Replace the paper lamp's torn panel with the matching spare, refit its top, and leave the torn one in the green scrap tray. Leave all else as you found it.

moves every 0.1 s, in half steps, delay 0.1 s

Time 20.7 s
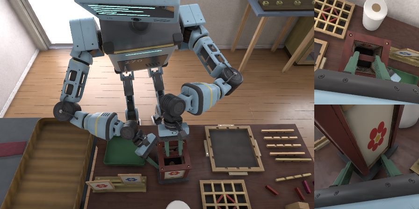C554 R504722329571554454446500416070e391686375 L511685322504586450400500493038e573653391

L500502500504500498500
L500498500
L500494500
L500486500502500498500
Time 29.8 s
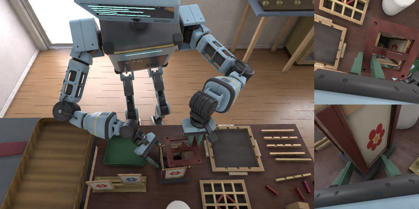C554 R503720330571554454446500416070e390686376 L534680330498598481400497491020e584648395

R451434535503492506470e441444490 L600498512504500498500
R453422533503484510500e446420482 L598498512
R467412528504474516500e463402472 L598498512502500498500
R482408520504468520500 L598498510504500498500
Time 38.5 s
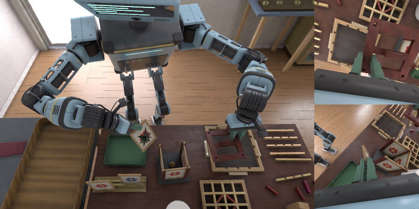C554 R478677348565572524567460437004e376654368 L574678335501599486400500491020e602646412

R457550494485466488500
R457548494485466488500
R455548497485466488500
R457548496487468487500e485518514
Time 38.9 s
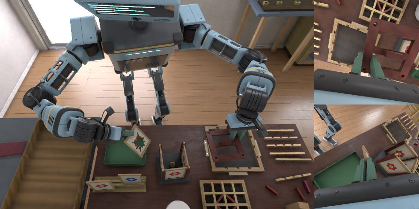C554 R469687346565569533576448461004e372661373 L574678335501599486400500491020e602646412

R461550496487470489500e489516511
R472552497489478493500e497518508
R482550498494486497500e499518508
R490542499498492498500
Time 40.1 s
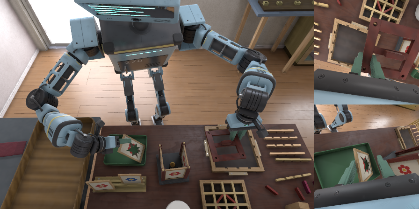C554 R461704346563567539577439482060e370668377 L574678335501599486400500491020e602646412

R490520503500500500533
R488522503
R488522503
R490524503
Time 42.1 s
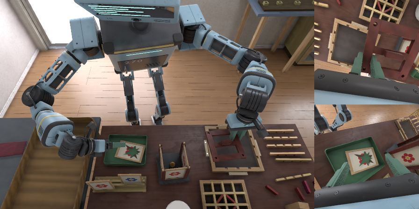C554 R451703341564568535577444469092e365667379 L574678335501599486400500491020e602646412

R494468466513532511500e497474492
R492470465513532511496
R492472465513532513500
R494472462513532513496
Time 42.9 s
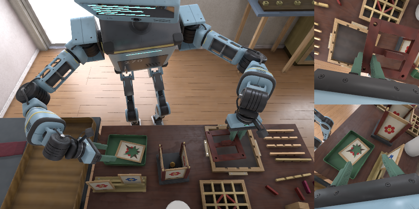C554 R448691325564574519559468426076e365658376 L574678335501599486400500491020e602646412

R492482459513532513500
R490484459513532513496
R489488457513532511500
R491488455513532511496
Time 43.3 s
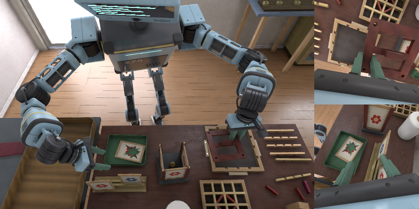C554 R446687316561579512542481412068e368654373 L574678335501599486400500491020e602646412

R489492453513532513500
R489494453513532513496
R489494453513532513500
R489494457511528511496
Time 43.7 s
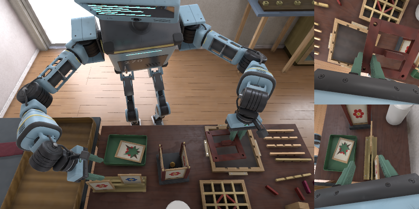C554 R444685306556583506521493402060e374651369 L574678335501599486400500491020e602646412

R490496467509522509500
R494496477507516505496
hold
R500500496500502500496
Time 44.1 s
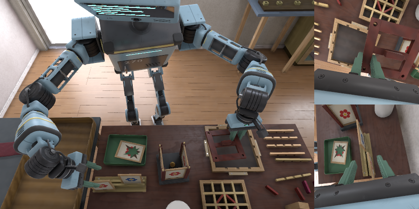C554 R442684299552585504506501400052e379648366 L574678335501599486400500491020e602646412

hold
R500500500498500500496
hold
R500500500500500500495
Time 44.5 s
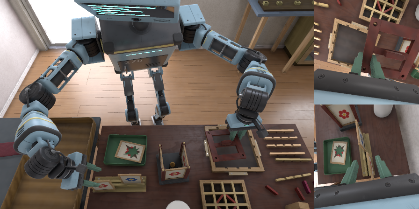C554 R442684299552586503506500400044e379648365 L574678335501599486400500491020e602646412

hold
hold
R494526499500498500496
R487550495500496500500
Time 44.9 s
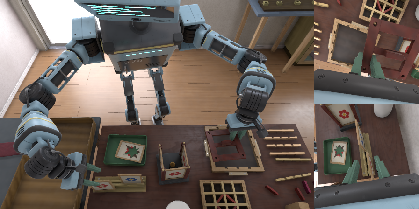C554 R442685299552585503506500400035e379648365 L574678335501599486400500491020e602646412

R489558495500498500496
R496548498
R498534500
R500520500
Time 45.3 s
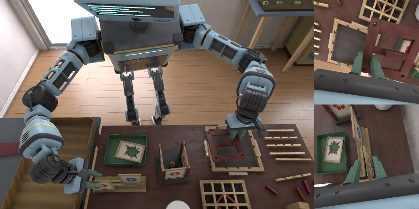C554 R440695298552585504507500400031e379652366 L574678335501599486400500491020e602646412

R500510500
hold
R500500500
R500500500500500500496
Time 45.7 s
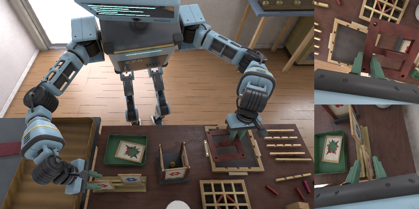C554 R440698298552585504507500400031e379654366 L574678335501599486400500491020e602646412

hold
R500500500500500500496
hold
R500500500500500500496
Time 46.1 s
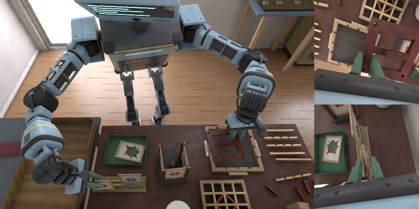C554 R440698298552585504507500400023e379654366 L574678335501599486400500491020e602646412

hold
R500500500500500500496
hold
R502498500500500500496
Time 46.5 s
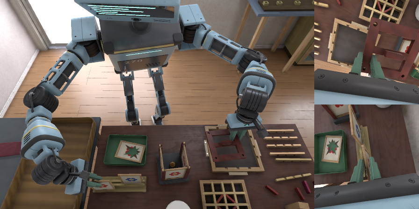C554 R440698298552585504507500400015e379654366 L574678335501599486400500491020e602646412

Re500492498
R500500500500500500497
hold
R498500502500500500497
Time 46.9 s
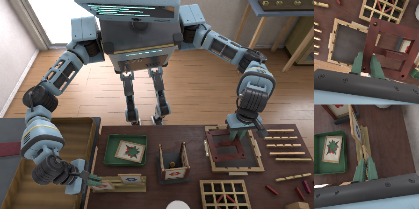C554 R441698298552585504507500400007e379653366 L574678335501599486400500491020e602646412

hold
R500500500
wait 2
R500484500500500500506
R500464500
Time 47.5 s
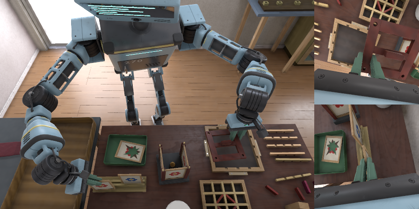C554 R440698298552585504507500400004e379653366 L574678335501599486400500491020e602646412

R500440500
R500422500
R500406500
R500400502
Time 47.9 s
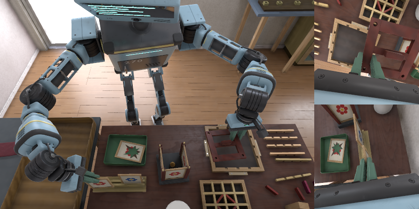C554 R440686298552586504507500400004e379648366 L574678335501599486400500491020e602646412

R502398502500498500500
R506402503
R517414508
R528430513
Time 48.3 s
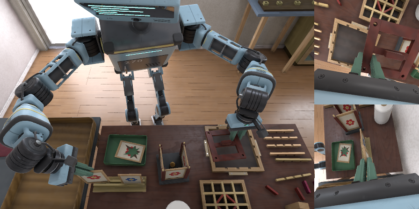C554 R441665299552586504508500400004e381638364 L574678335501599486400500491020e602646412

R544446521
R559462528500498500500
R572480535
R583492542502496500500e519492494
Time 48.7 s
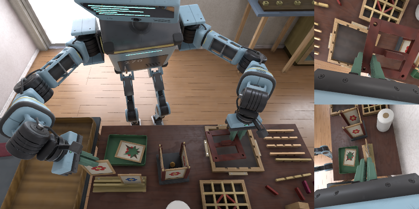C554 R450652303551586504508500400004e385633363 L574678335501599486400500491020e602646412

R589502545
R593504546500498500500
R593506546500498500500
R593506546
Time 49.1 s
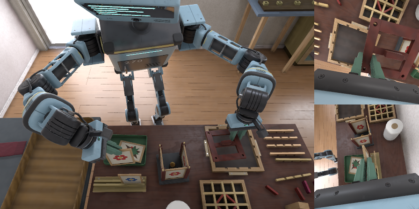C554 R469652312551586506510500401004e390632361 L574678335501599486400500491020e602646412

R593506546
R593504546
R593502546500498498500
R593502546
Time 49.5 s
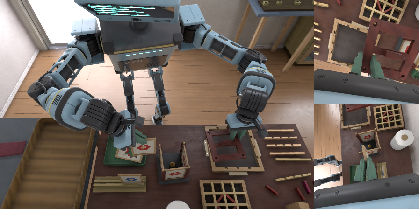C554 R489653323551586506511501401004e400632359 L574678335501599486400500491020e602646411

R591504545500500500500
R585506541
R564510531
R540512520
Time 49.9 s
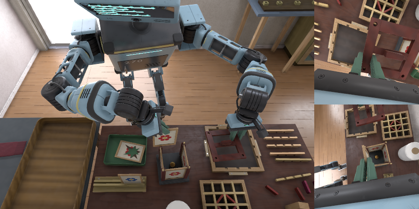C554 R508654332551586506512501401004e413631357 L574678335501599486400500491020e602646411

R519508508
hold
R500500500
hold
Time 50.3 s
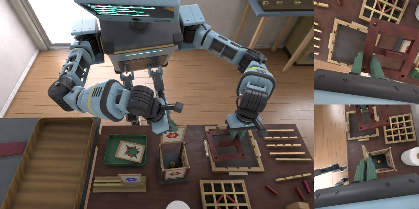C554 R514656335551586506512500401004e417632357 L574678335501599486400500491020e602646412

hold
R500506498
R502512498
R502518498500502498500
R502522498
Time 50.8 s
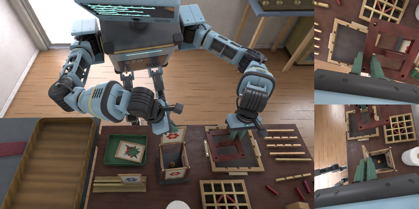C554 R514657335551585506511500401004e417632357 L574678335501599486400500491020e602646412

R500522498
R500518500
R500514500
R500508500
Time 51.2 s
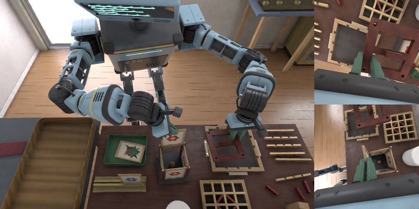C554 R514662334552585506511500401004e416635357 L574678335501599486400500491020e602646412

R500504500
hold
hold
hold
R500514500e496502500
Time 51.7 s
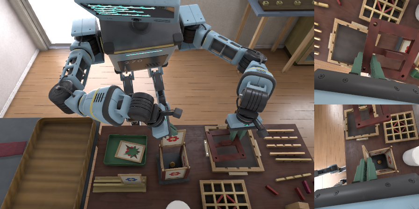C554 R514663334552585506511500401004e416636357 L574678335501599486400500491020e602646412

R500532500e498510498
R502556500e496524498
R502576500
R500584500
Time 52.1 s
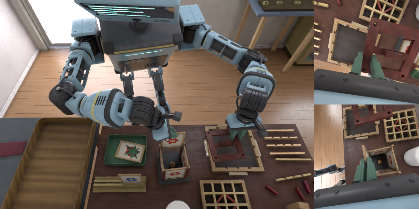C554 R515669334552585506511500401004e415638357 L574679335501599486400500491020e602646411

R500586500
R500578500
R500566500
R500544500
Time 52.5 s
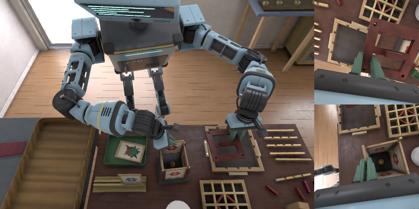C554 R515687335552585506511500401004e414648357 L574678335501599486400500491020e602646411

R500526500500500500526
hold
hold
hold
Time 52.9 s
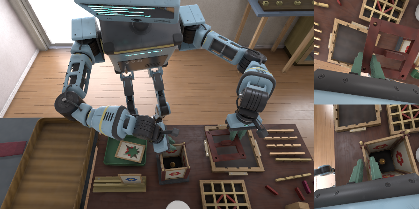C554 R515694335552585506511500401026e413651358 L574678335501599486400500491020e602646411

R500500500
hold
hold
R500480500
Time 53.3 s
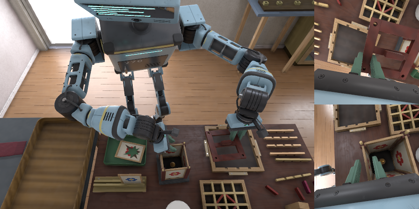C554 R515694335552585506511500401030e413651358 L574678335501599486400500491020e602646411

R498458500
R490438501
R476432505
R452442507
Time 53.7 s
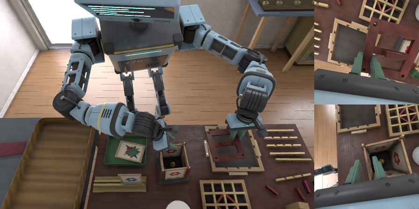C554 R514686335552585506511500401030e413648357 L574678335501599486400500491020e602646411

R431462509 L498500500
R413478511 L482500498
R405484512 L463500494
R401486512e410492524 L435502491
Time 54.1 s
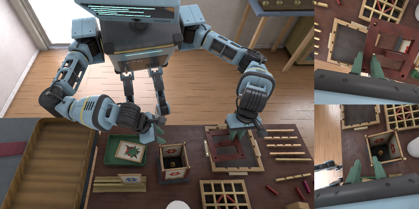C554 R500677336552585506511500401030e400644358 L573679335501599486400500491020e602646411

R401488512 L408504488
R403488514 L396504487
R403490514 L394504487
R405488512 L394504485
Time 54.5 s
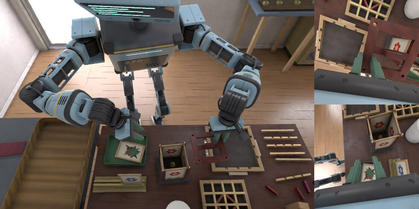C554 R479674339552585506511500401030e380643365 L555679332502599486400500491020e594647403

R411488511 L396504485
R433490509 L404508486
R458494506 L421512490
R482498502 L445516492
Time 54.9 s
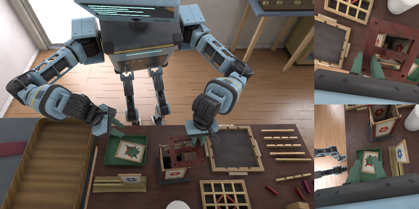C554 R460671342552585506511500401030e365643373 L533680330502599486400500491020e582647394

R496500500 L465514496
L484508498
hold
L500500500
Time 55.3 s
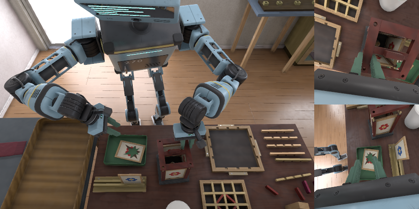C554 R458671342552585506511501401030e364643375 L524683329501599485400500491020e576648391

R500500500
L500500500
L500506500
L500514502
L500520502502500498500
L502524502
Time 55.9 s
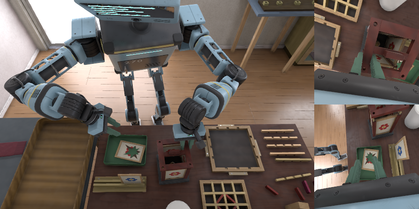C554 R458671342552585506511501401030e364643375 L524685329501599485400500491020e576649391

L500524502
L500522500
L500520500
L500520500
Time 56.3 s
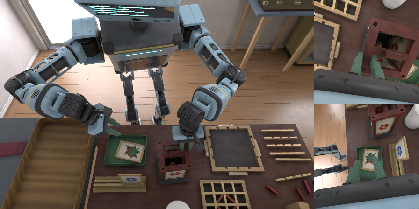C554 R458671342552585506511501401030e364643375 L524689329502599486400501491020e576651392

L500520500
L500520500
hold
hold
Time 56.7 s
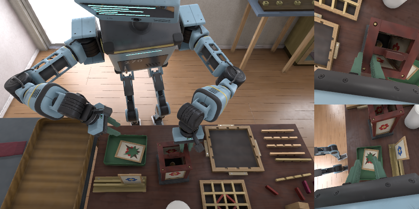C554 R458671342552585506511500401030e364643375 L524691329502599486400501491020e576652392

L500510500
L500504500500500500510
L500504500500500500507
L500498500
L500492502
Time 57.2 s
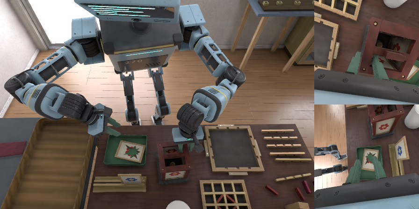C554 R458671342552585506511501401030e364643375 L524692329502599486400501491030e576653392

L500484502
L500466502
L503448506500500500517
L522436518e525458509
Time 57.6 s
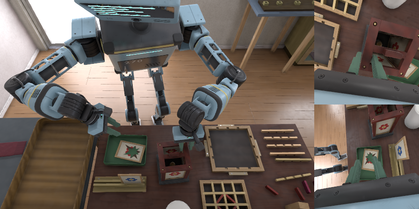C554 R458671342552585506511501401030e364643375 L525688329502599486400501491027e576651392

L546434531e551448525
L565440545e566446537
L572454551e572458549
L559466542e557472544
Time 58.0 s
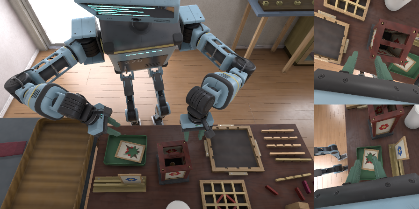C554 R458671342552585506511501401030e364643375 L533675335503599486400501491044e585641396

L539480526
L517490512
hold
hold
